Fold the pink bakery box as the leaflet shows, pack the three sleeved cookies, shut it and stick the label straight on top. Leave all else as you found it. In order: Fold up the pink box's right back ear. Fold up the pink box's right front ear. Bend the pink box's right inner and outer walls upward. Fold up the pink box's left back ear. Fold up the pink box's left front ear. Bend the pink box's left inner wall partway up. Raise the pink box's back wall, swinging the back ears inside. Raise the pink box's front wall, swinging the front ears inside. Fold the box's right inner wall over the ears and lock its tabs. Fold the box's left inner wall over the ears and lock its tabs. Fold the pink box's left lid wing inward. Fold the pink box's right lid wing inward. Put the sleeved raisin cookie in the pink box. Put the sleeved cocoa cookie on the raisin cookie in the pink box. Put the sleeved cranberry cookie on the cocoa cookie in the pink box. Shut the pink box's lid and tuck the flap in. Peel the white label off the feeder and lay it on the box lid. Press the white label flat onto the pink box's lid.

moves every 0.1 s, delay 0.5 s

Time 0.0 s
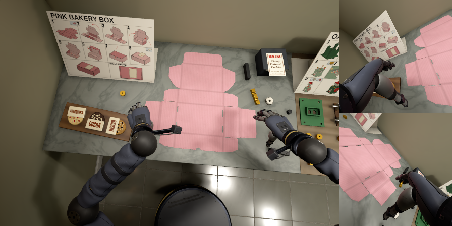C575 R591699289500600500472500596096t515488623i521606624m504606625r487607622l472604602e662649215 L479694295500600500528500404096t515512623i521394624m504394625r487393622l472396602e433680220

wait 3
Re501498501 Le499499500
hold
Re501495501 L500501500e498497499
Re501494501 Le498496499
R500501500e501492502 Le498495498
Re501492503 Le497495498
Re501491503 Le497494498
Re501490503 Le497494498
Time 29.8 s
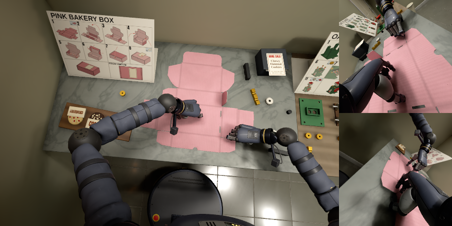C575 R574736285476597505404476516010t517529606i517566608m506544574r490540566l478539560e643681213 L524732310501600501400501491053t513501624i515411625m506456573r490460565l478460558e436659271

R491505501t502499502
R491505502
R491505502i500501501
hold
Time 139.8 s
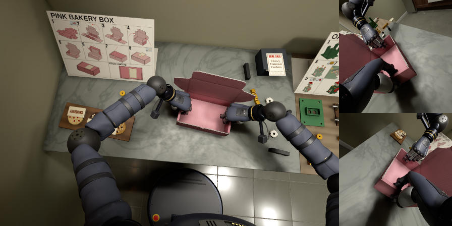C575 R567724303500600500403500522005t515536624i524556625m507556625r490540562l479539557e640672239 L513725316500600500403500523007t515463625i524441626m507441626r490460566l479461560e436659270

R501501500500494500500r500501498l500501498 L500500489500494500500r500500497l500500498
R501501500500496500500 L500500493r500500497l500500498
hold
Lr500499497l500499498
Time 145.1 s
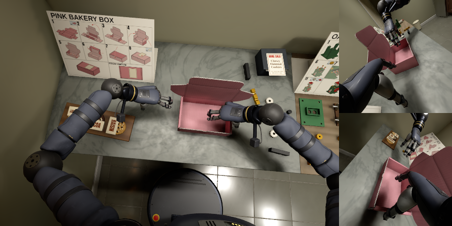C575 R556710300500600500406500533096t515488623i523604625m507606625r490541566l479540559e638670243 L487710315521598496403520490096t515512623i523399626m507394625r490460566l479461559e413651252

R496542501501496500500e492508496 L509499501
R498533501
R499523500
R500512500 L500500500
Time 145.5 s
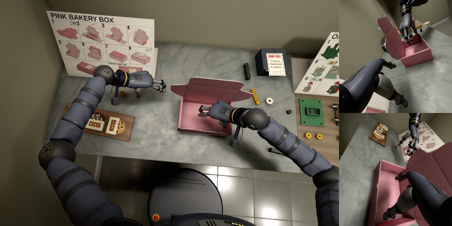C575 R546714302500600499415500553096t515488623i523604625m507606625r490541566l479540559e630676244 L482711333529595493406527477096t515512623i523399626m507394625r490460566l479461559e421654261

hold
Rm500503501
hold
Rm499503502
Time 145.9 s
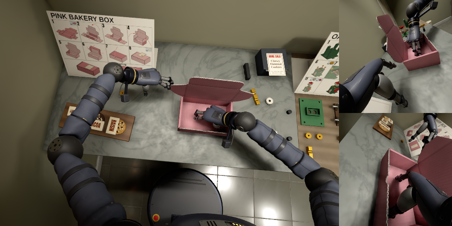C575 R544732303500600500413500550096t515488623i523604625m507606625r490541566l479540559e626680242 L488711334528596493406526476096t515512623i523399626m507394625r490460566l479461559e424655264

Rm499504502
L500501502
Rm499505501 L500502503
R501510499m499505501
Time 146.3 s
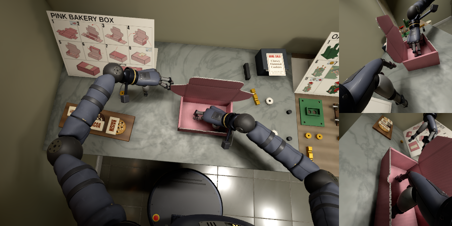C575 R543732303498600502413497550096t515488623i523604625m507605624r490541566l479540559e626680241 L488711334528596493406526477096t515512623i523399626m507394625r490460566l479461559e424654264

Rm499506501 L499501503
Rm499506500
Rm499507500
hold
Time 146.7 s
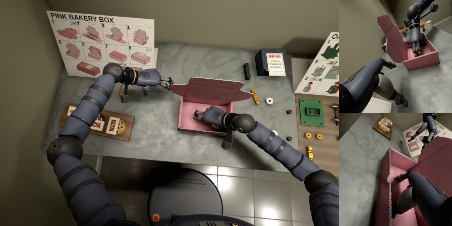C575 R543732303498600502413497550096t515488623i523604625m507604625r490541566l479540559e627680241 L488711334528596493406526477096t515512623i523399626m507394625r490460566l479461559e424655264

Rm499507500
Rm499508499
hold
Rt501500499
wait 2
Rt502502500m500500501
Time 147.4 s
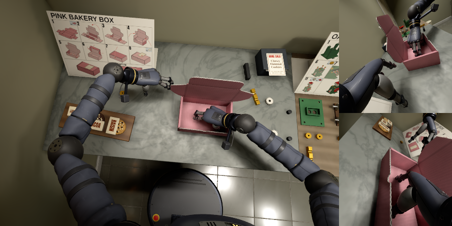C575 R543732303498600503413497550096t515488623i523604625m506605626r490541566l479540559e627681241 L488711334528596493406526477096t515512623i523399626m507394625r490460566l479461559e425655264

Rt502504501m500498501
Rt502506502m500497502
Rt502507502i500502499m501496502
Rm501495502
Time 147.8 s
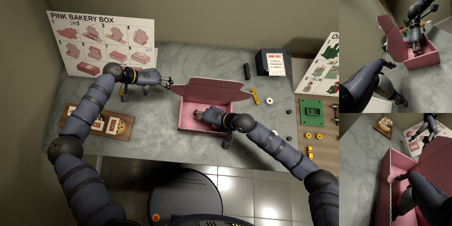C575 R543733303498600502413498550096t515487622i523604625m506612624r490541566l479540559e626681241 L488711334528596493406526477096t515512623i523399626m507394625r490460566l479461559e425655264

Ri501503499m501494502
R501509499t501505501m500492502
Rm500491502
Rm500490502
Ri499499500m500489502
hold
Rm501488502
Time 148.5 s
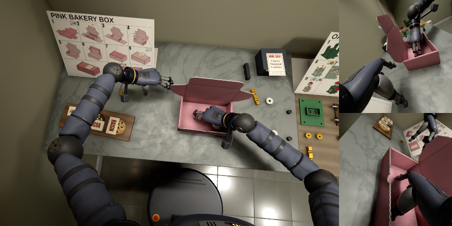C575 R543732303499600502413498550096t516488622i524605625m506612624r490541566l479540559e626680242 L488711334528596493406526477096t515512623i523399626m507394625r490460566l479461559e425655264

Rm501487503
Rt501505501
Rm500486503
Rm500485503
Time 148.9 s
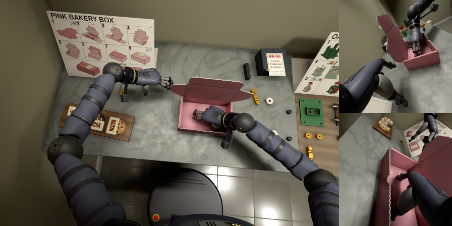C575 R543732304499600502413498550096t516488622i524606624m506611624r490541566l479540559e626680242 L488711334528596493406526476096t515512623i523399626m507394625r490460566l479461559e425655264

hold
Rt500504502m500484503
hold
Rt500504501m501484502
Rm501484502
Rm501483502
hold
Rt500503500
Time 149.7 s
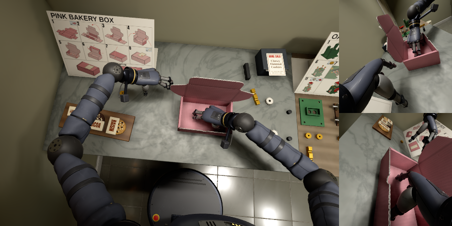C575 R543732304498600502413498550096t516488623i523606624m506609625r490541566l479540559e626680242 L488711334528596493406526476096t515512623i523399626m507394625r490460566l479461559e425655264

hold
Rm500489502
Rm500491502
Rt499502501m499492503
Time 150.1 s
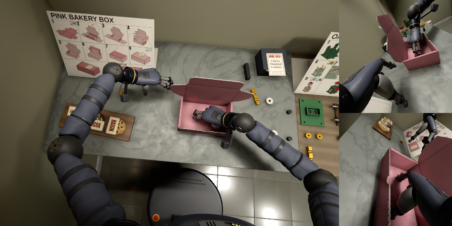C575 R543732304498600502413497550096t516489623i523606624m507606625r490541566l479540559e626680242 L488711334528596493406526477096t515512623i523399626m507394625r490460566l479461559e425655264

Rm499493503
Rm499494502
Rm500495502
Rm500496501
Rm500497502
Rm500498501 L503501492498497500500
Rm500499501 L506501479497493500500
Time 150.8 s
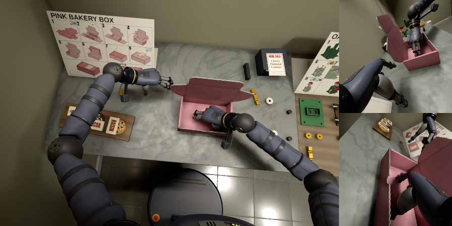C575 R543732304498600503413497550096t515490623i523606624m506602626r490541566l479540559e626681241 L488711334528596493406526477096t515512623i523399626m507394625r490460566l479461559e425655264

Rt500501500m500500501 L506501471495489499500
L506500469494486499500
Rm499501501 L510500470493484498500i502493498e478488479
Rm499502501 L515500472493484498500i503492497
Rm499503501 L520500475493484497500i504490497
L524501479493484497500i504490496
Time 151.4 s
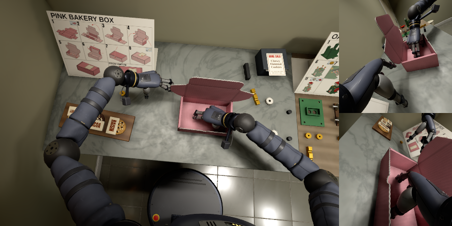C575 R543732304498600502413497550096t515491623i523606624m507602626r490541566l479540559e626680241 L490711330528596492408525471096t515512623i523399626m507394625r490460566l479461559e421654260

Rm500504501 L526501485493485496500
L528500490494485496500i503492497
Rm500505500 L529500495494485496500i503492497e506509504
L529500499494484495500e509521500
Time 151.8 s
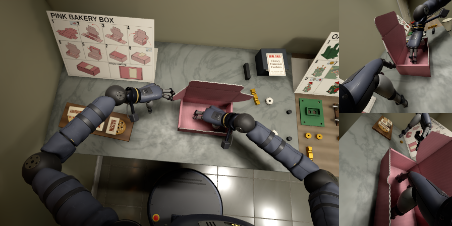C575 R543732304498600502413497550096t515491623i523606624m506603626r490541566l479540559e626680241 L493711317532594491417523449096t515512623i521399626m507394625r490460566l479461559e411650251

Rt501500500m500506500 L527501505495483495500e512527498
L524501510495483495500i501496498
Rm500506500 L521501515495483494500
Rm499507500 L517501518496483494500i500497499
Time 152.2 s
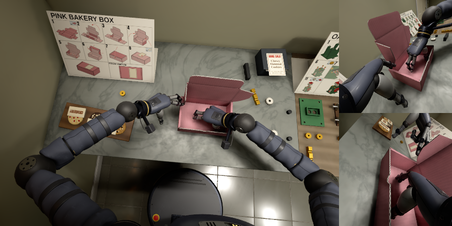C575 R543732303498600502413497550096t515492623i523606624m506603626r490541566l479540559e626680241 L504711309539592490433521429096t515513623i524395625m507394625r490460566l479461559e410647250

L510501514497487496500i499497499
Rm499507499 L504501508i498501500m499496500
Rm500507499 Li498503501
L499502503i499503501m499495499
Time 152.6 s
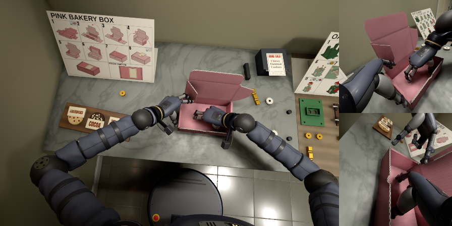C575 R543732303498600502413497550096t515493623i523606624m506604626r490541566l479540559e626680241 L516711310547588493453519414096t515512623i526392623m507394625r490460566l479461559e415658250

Rt502500500 L499502503500500500500m499494499
hold
Rm500500501 L497499490500502503500m499494498
Rt502500500m500499501 L492495470501505509500m498494498
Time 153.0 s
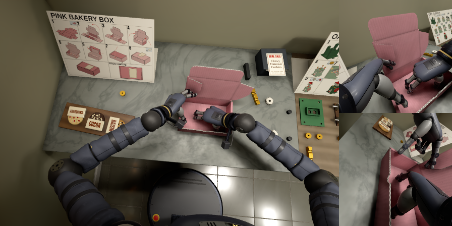C575 R543732303499600502413498550096t515493623i523606624m506607625r490541566l479540559e626680242 L521710314553585498470517406096t515512623i525391623m507397626r490460566l479461559e421667248

R502496498498499499500 L490493462502508512500
R503475498498497499500t501500500m500498501 L492493466502510512500
R501454501499495500500t499498500m500497501 L495495477502512511500m501499500
R502446501500495500500t498496500m500497500 L497497487502514510500m501501500
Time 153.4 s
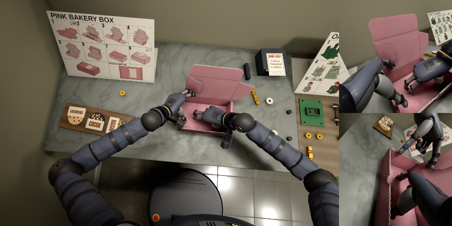C575 R543732303499600501413499550096t515492623i523606624m506610624r490541566l479540559e626680242 L521710315554584499470518406096t515512623i524394624m507396626r490460566l479461559e421667248

R508452499500495500500 L498498494502516509500m501502501
R516462497500495501500 L498499498503516509500m501503501
R530476496501496503500 L500499500503516509500
R544490494502497504500 L503499500503516509500
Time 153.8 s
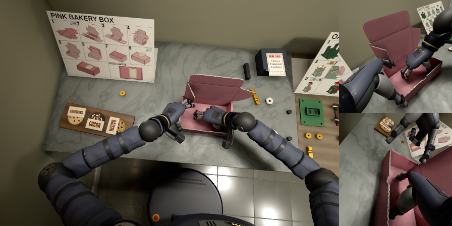C575 R544728303500600500412500548096t517492623i523606624m506610625r490541566l479540559e627679243 L517708301541591497459515410096t515512623i524394624m505390624r490460566l479461559e415663245

R553499494501498505500 L508499502503516508500m500501500
R554501495501498506500 L513500503503516508500
R554503499501498507500 L520502506504516508500
R553506503500498508500 L527504509505516507500e528503528
